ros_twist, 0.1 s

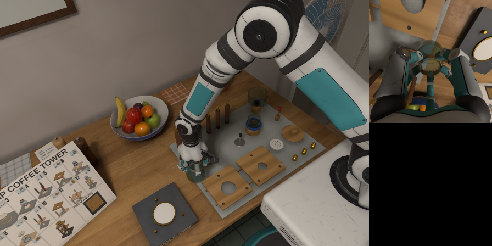R 482 223 124, 0 -1 -100, 58 81 0, 43, tips 0 -30 147, 28 -9 146, 17 24 147, -17 23 146, -28 -9 147. Base. Camera -6 464 949, 62 -29 -73, -51 -85 -10

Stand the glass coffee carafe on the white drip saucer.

twist: {linear: {x: -0.065, y: 0.211, z: 0.005}, angular: {x: 0.00, y: 0.00, z: 0.00}}
gripper: {position: 0.028}
thumb: {thumb_x: 0.000, thumb_y: 0.000, thumb_z: 0.000}
index: {index_x: 0.000, index_y: 0.000, index_z: 0.000}
middle: {middle_x: 0.000, middle_y: 0.000, middle_z: 0.000}
ring: {ring_x: 0.000, ring_y: 0.000, ring_z: 0.000}
little: {little_x: 0.000, little_y: 0.000, little_z: 0.000}
cmd_vel: {linear: {x: 0.000, y: 0.000}, angular: {z: 0.00}}
